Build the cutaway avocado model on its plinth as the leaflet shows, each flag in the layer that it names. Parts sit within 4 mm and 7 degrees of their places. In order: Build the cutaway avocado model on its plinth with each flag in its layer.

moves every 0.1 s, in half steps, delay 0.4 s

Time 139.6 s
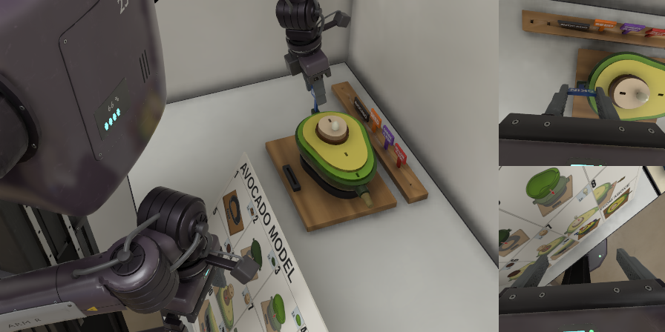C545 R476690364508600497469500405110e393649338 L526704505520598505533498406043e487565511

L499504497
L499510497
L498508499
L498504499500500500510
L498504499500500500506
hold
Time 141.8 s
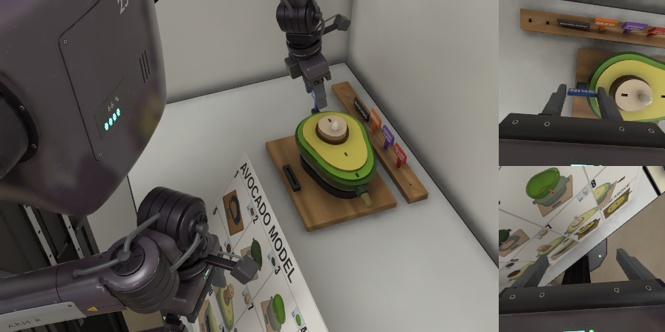C545 R476690364508600497469500405110e393649338 L527706505520598505533499406049e488567511

hold
L496486499
L496474499
L499468497
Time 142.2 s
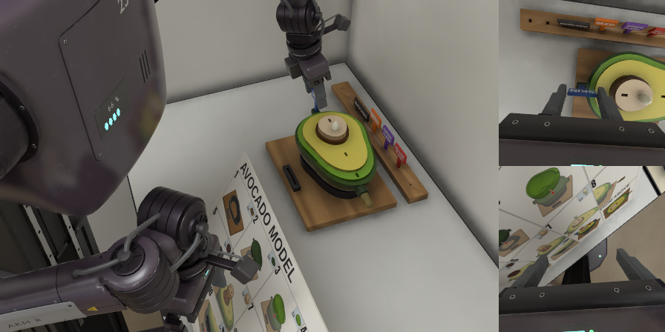C545 R476690364508600497469500405110e393649338 L527706505520598505533499406049e488567511

L501466498
L513474498
L529488502
L552510503
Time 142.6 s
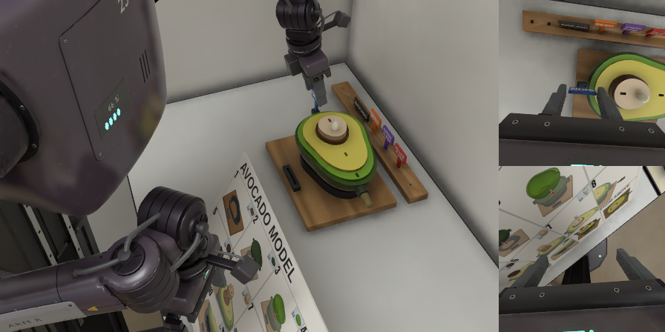C545 R476690364508600497469500405110e393649338 L526703505520598505533499406049e487563510

L569530503499500502500
L576540501501502504500
L578542501501502504500
L571542501501502504500
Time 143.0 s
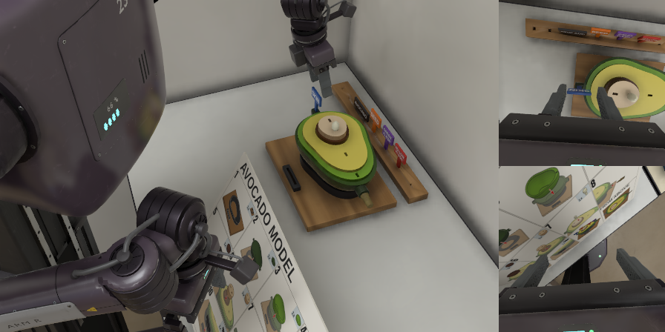C545 R475690364508600497469500405110e393649338 L531699506520598506533499406049e487564510

L565540501501500504500
L549530500501500503500
L532520500499502502500
L517512500
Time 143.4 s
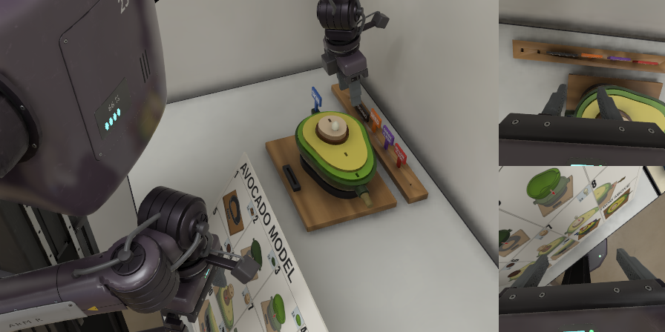C545 R476690364508600497469500405110e393649338 L549708506517598505532499405049e489586512

L509504499500500500500
L503500499
hold
hold
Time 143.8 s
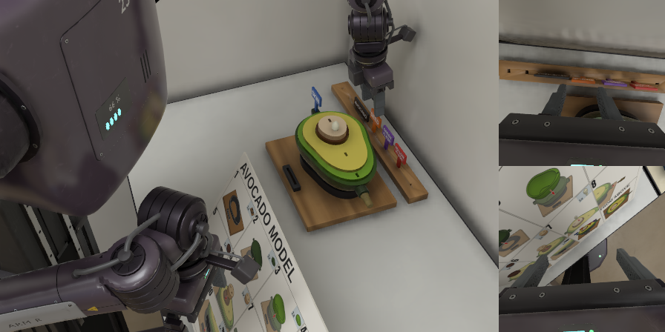C545 R476690364508600497469500405110e392649338 L559715507514599504531499405049e491600509

hold
L500508500502500501500
L500518500
L499524497
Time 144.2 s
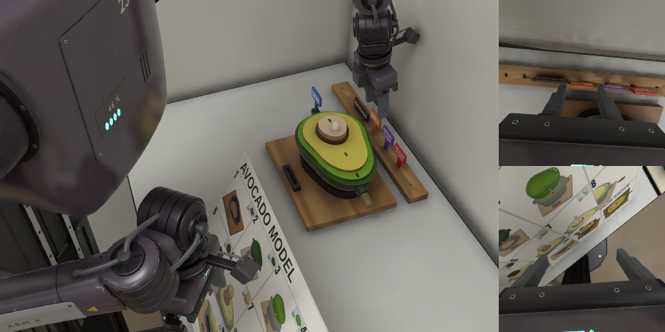C545 R476690364508600497469500405110e392649338 L560716506514599504531499405049e491601509

L498526499
L498522499
L498514499500500500460
L496508499500500500460
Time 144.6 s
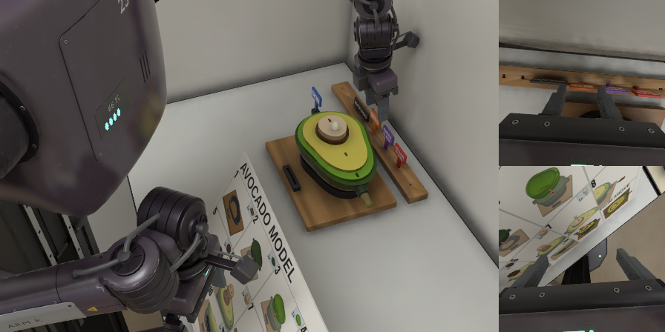C545 R476690364508600497469500405110e393649338 L560719507513599505531500405049e492604508

L496504499501500498460
L498500499501500498460
L498500499500500500490
L498500499500500500490
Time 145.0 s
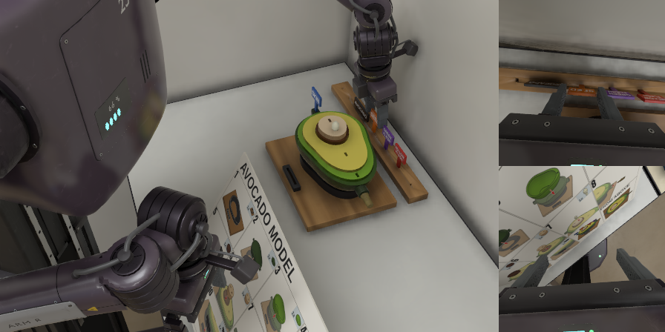C545 R476690364508600497469500405110e393649338 L560723507513599505531500405045e492607506

L498500499500500500490
hold
hold
hold
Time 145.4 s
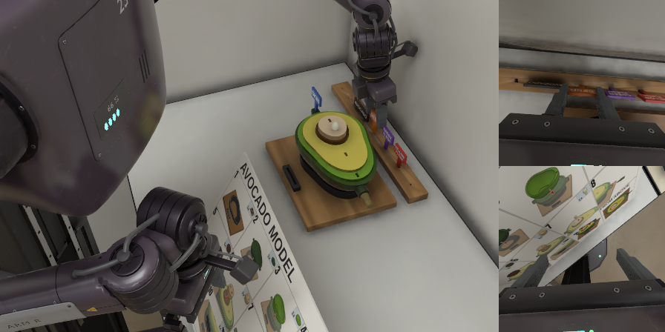C545 R476690364508600497469500405110e393649338 L560723507514599505531500405043e492608506

hold
L496492499
L496482499
L498476499
L496472499
L493458496
L490442492500502500500
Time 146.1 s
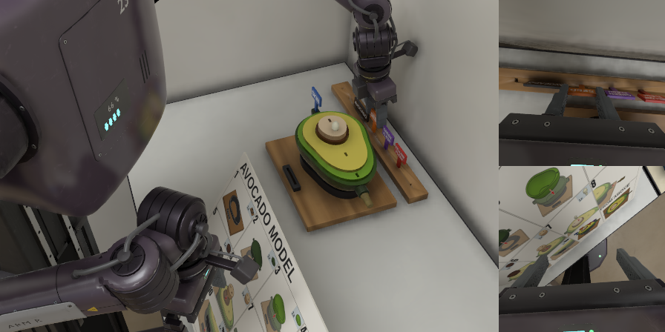C545 R476690364508600497469500405110e393649338 L560723507514599505531500405043e492606507

L477428486
L464418477
L450418468
L440428460
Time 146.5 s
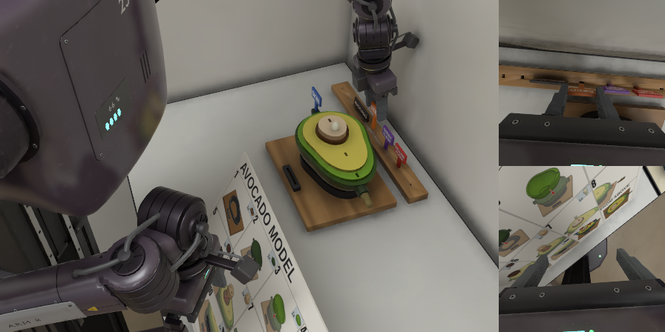C545 R476690364508600497469500405110e392649338 L560715506514599505531500405043e491598510

L431446455
L428462452
L437478457
L448492465
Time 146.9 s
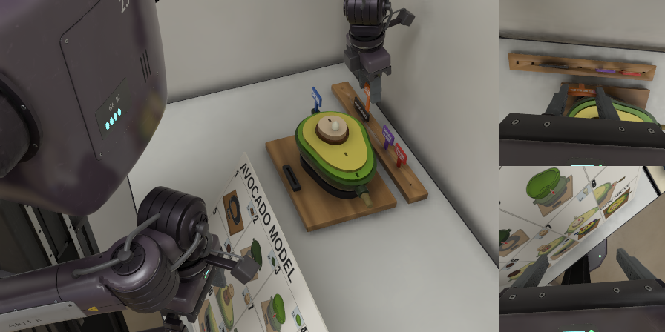C545 R476690364508600497469500405110e392649338 L551698501514599505530501405043e488575512

L464500477
L477504486
L486504491
L490502492
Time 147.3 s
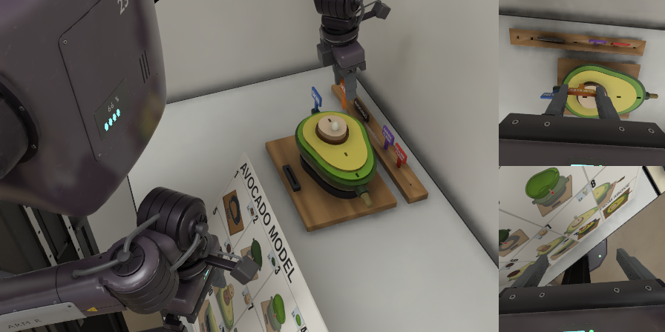C545 R475690364508600497469500405110e393649338 L537691491514599505530500405043e486563510

hold
hold
L496498499
hold
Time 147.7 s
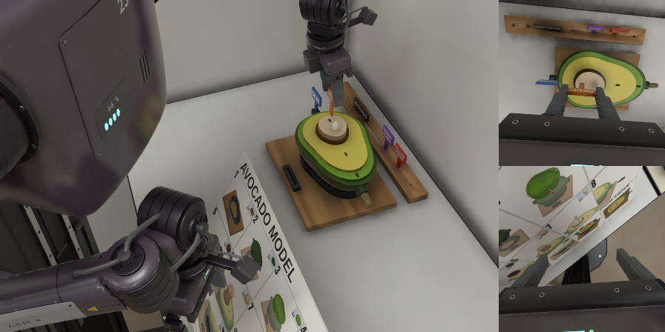C545 R476690364508600497469500405110e393649338 L533692488514599505530500405043e486563510

hold
hold
L499502497501500498500
L497506497502500494500
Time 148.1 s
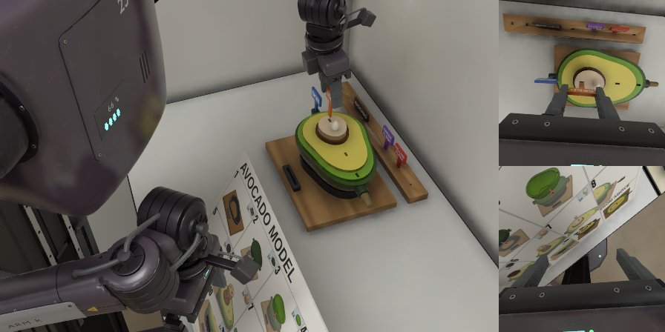C545 R476690364508600497469500405110e393649338 L532692488514599505530500405043e486562510

L497508497
L498508499
L498508499
L498508499
L498506499
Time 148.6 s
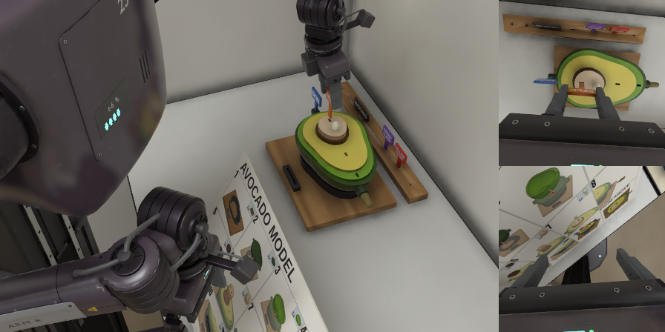C545 R476690364508600497469500405110e393649338 L532693488516599505530500405043e486563510

L497504497
L497502497
hold
hold
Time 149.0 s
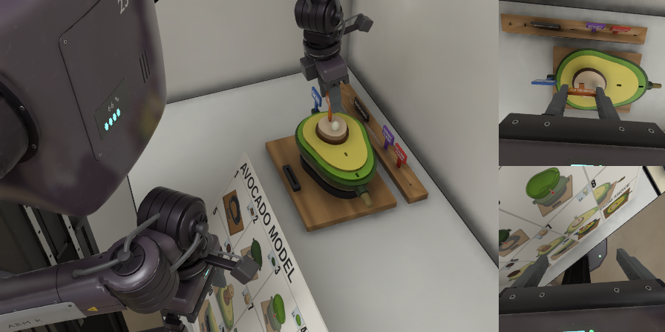C545 R476690364508600497469500405110e393649338 L532696488516599505530500405043e487565511

hold
L498506499
L498512499
L498508499
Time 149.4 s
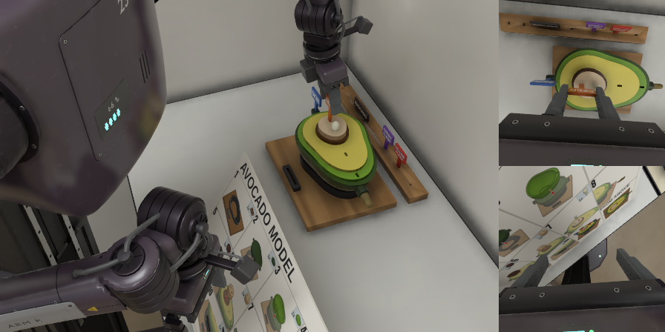C545 R476690364508600497469500405110e393649338 L532696488516599505530500405043e487566511

L498502499500500500510
L496500499500500500506
hold
hold
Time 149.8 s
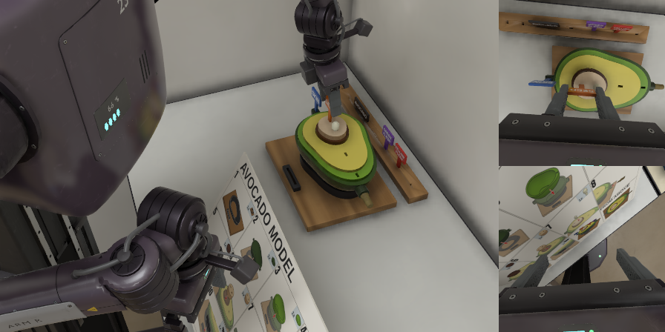C545 R476690364508600497469500405110e393649338 L532698488516599505530500405043e487568511

hold
hold
hold
hold
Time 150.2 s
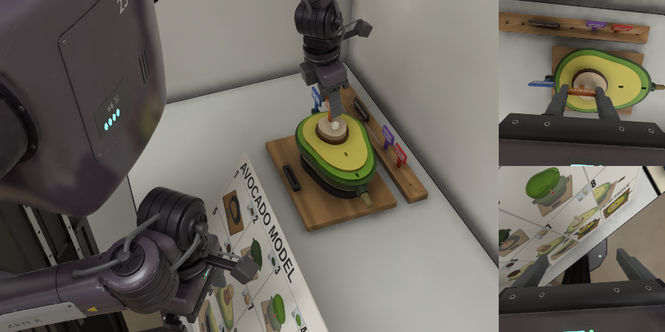C545 R476690364508600497469500405110e393649338 L532698488516599505530500405046e487568511

hold
hold
hold
hold
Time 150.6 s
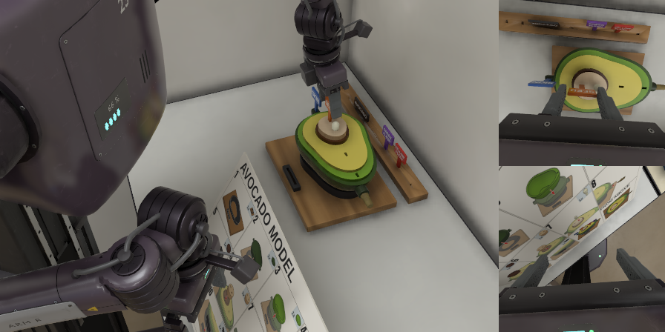C545 R476690364508600497469500405110e393649338 L532698488516599505530500405049e487568511

hold
hold
hold
hold
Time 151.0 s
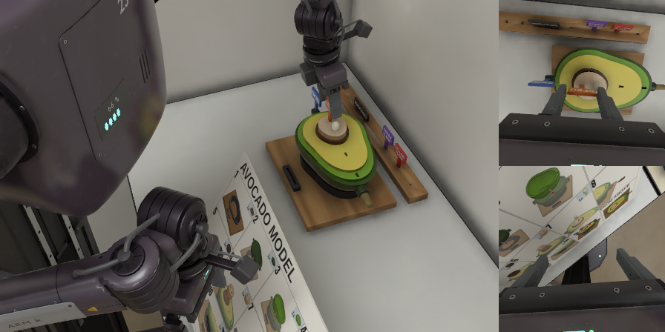C545 R476690364508600497469500405110e393649338 L532698488516599505530500405049e487568511

hold
L498486499
L498474499
L498466499
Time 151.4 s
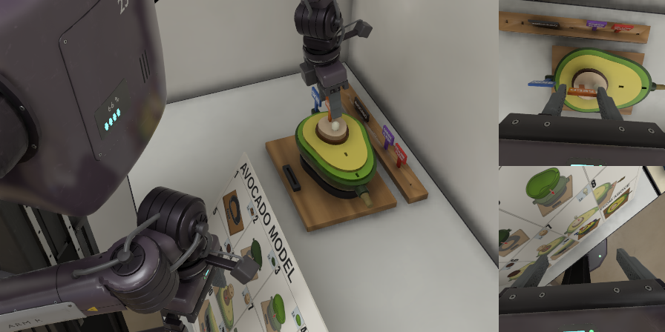C545 R476690364508600497469500405110e393649338 L532698488516599505530500405049e487568511

L501468498
L511480504
L524500510
L543526515
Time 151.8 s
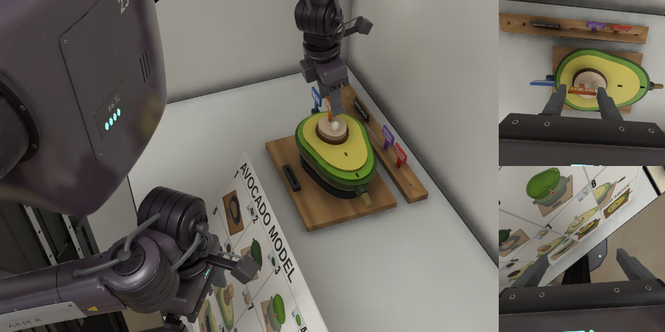C545 R476690364508600497469500405110e393649338 L532695488516599505530500405049e486563510

L562548517499500502500
L571558516
L572560512499500502500
L572560506499500504500
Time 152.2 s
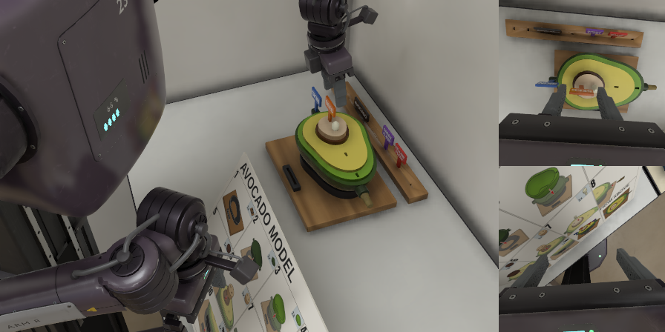C545 R475690364508600497469500405110e393649338 L536693489516599505530500405049e487567511

L567556502498500506500
L554542497501500504500
L538528494501500503500
L523514495499500502500
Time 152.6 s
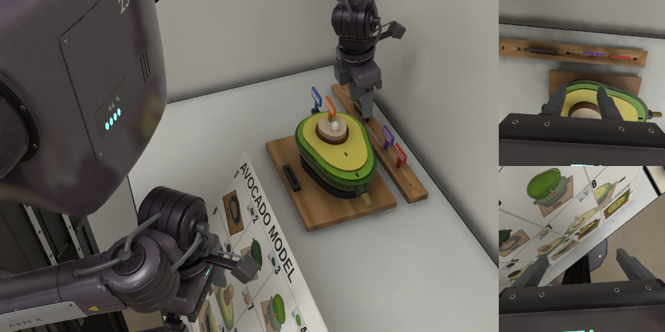C545 R476690364508600497469500405110e393649338 L555708493513599504530500405049e490593511

L510506497
L503500499
hold
L498498499
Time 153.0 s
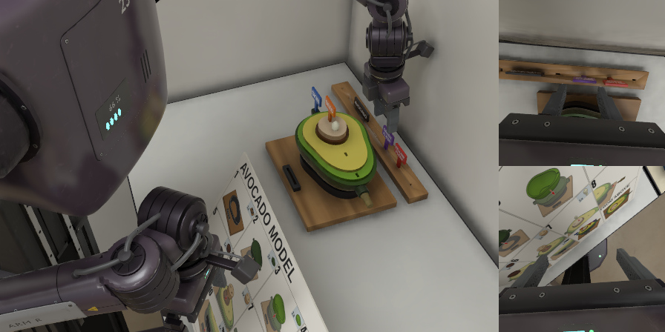C545 R476690364508600497469500405110e392649338 L564715492510599503530500405049e495608505

hold
L498500499
L496508499500498500500
L496516499
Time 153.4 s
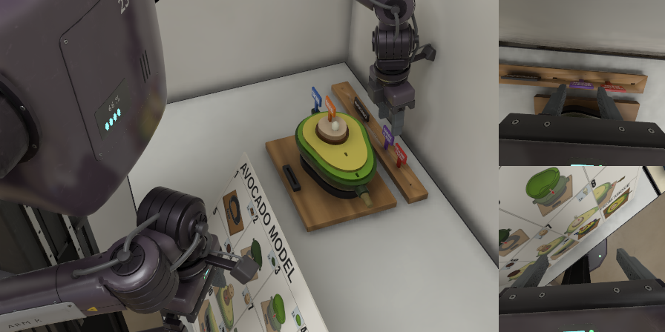C545 R476690364508600497469500405110e392649338 L565716492510599503530500405049e495609504

L497524501
L497526501
L497520497
L498514499500500500460
L498508499500500500460
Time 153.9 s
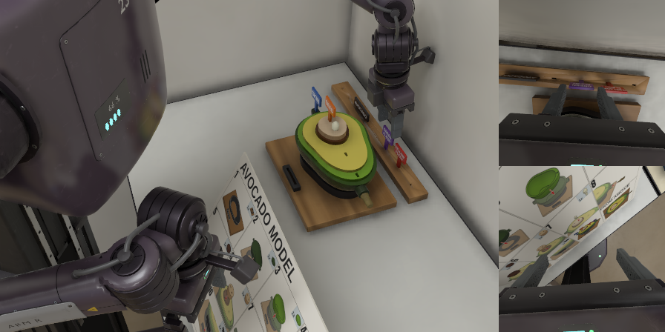C545 R476690364508600497469500405110e393649338 L565719492510599503531500405049e495612503

L498502499500500500460
hold
L496498499500500500490
L496498499500500500490e507496498
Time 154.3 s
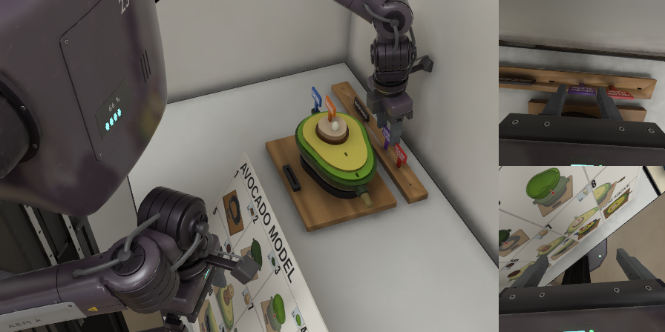C545 R476690364508600497469500405110e393649338 L565723493509600503531500405049e496614502

L498498499500500500490
hold
hold
hold
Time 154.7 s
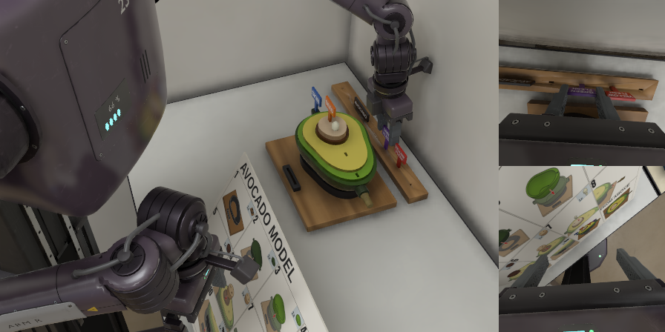C545 R476690364508600497469500405110e393649338 L565724492509600503531500405043e496614501

hold
L498490499
L498480499
L496476499
L497472497
L494456494
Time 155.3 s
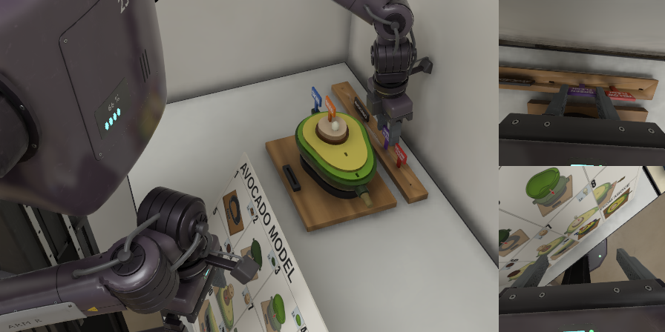C545 R476690364508600497469500405110e393649338 L565723492509600503531500405043e497613502

L489438488
L480422472
L470416452
L457424434502500501500
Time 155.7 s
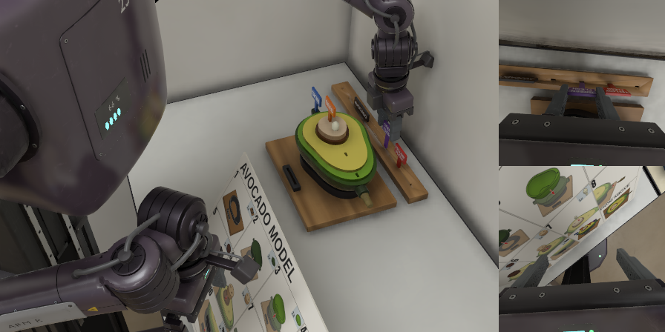C545 R476690364508600497469500405110e393649338 L564716492509600503531500405043e495609504

L450438424
L449458415
L449478408
L453498414
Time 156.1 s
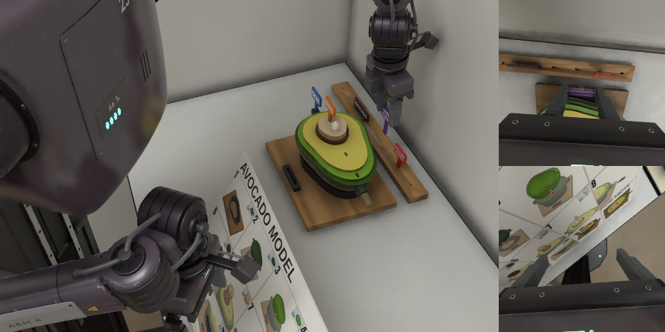C545 R476690364508600497469500405110e393649338 L560701484510599503531500405043e492597509

L460512425
L472516446
L482516466
L489510482
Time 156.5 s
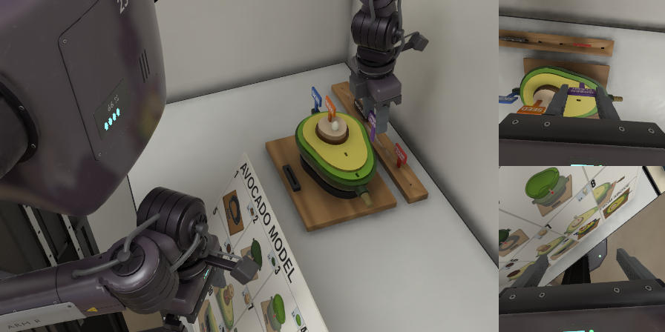C545 R475690364508600497469500405110e393649338 L549694466509599504531501405043e493598509

L493506489
L494504494
L495502496
L497500497
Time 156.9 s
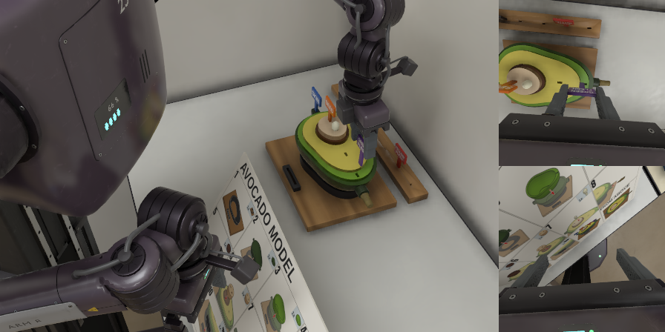C545 R476690364508600497469500405110e393649338 L544698455509600504531501405043e494604507

hold
hold
L497500497501500496500
L497504497502502494500
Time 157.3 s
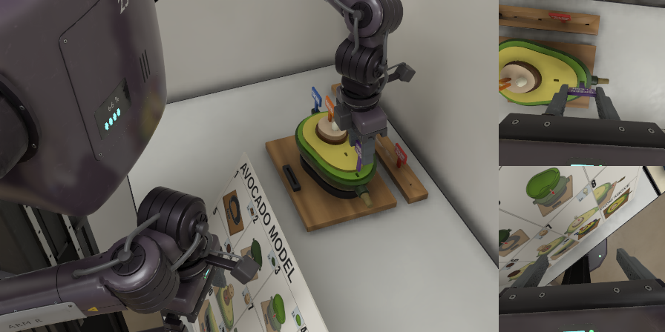C545 R476690364508600497469500405110e393649338 L543698454509600503531500405043e494605507

L494508498501502496500
L496510499
L498510499499500497500
L498508499
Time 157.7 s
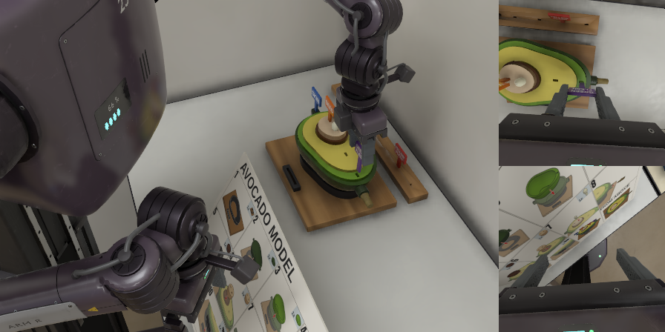C545 R476690364508600497469500405110e393649338 L543699454511599504531501405043e494605507

L498506499
L498506499
hold
L499500497
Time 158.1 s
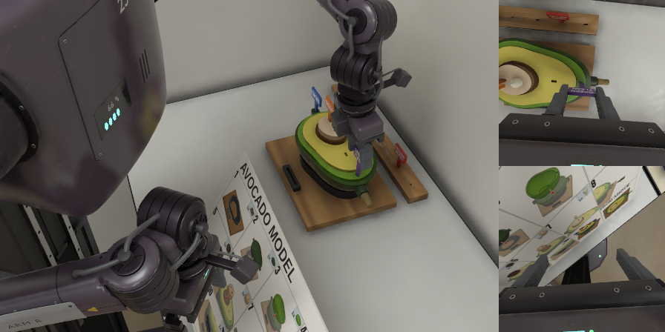C545 R476690364508600497469500405110e393649338 L543701454512599504530500405043e493605507

hold
hold
L499498497500500500500
hold
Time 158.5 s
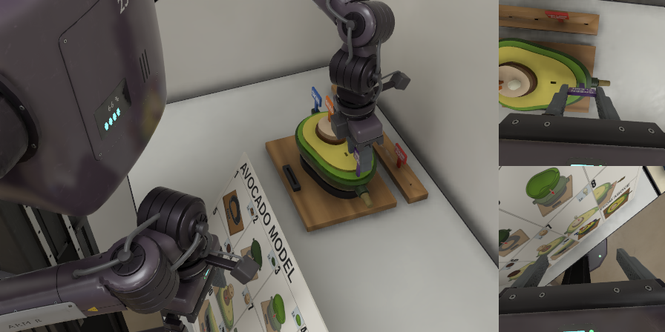C545 R476690364508600497469500405110e393649338 L543703454512599504530500405043e493606507

L496504499
L496510499
L498508499
L498504499500500500510
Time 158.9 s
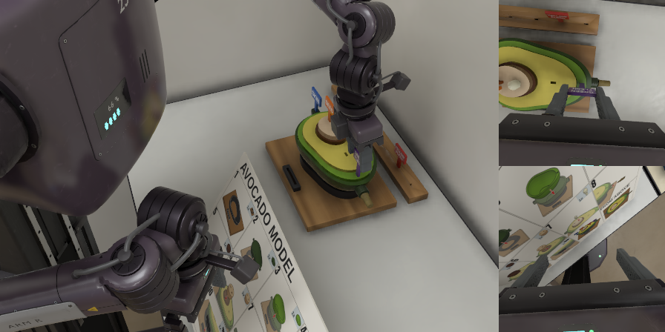C545 R476690364508600497469500405110e393649338 L543703454512599504530500405043e493606506

L498502499500500500506
hold
hold
hold
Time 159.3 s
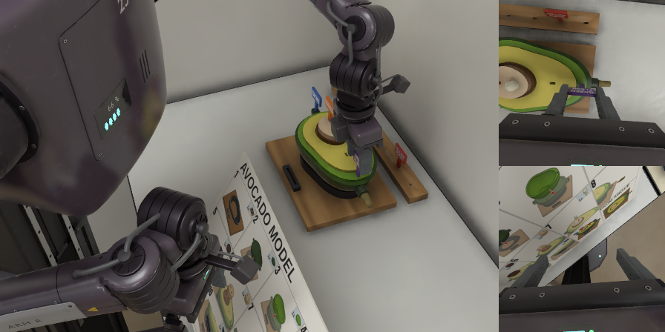C545 R475690364508600497469500405110e393649338 L543704454512599504530500405043e493607506

hold
hold
hold
hold
